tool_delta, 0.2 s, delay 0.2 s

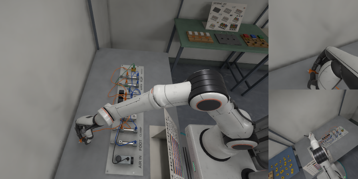R -249 809 229, -21 85 -48, -73 19 65, 0, tips 24 50 154, 27 77 156, 9 62 90, -14 59 81, -31 59 73. Base. Camera 903, 5 80 59, 100 -6 0

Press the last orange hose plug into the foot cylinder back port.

R492474468526467494500t503514493i503487493m500502499r499502499l500500500 B500500500
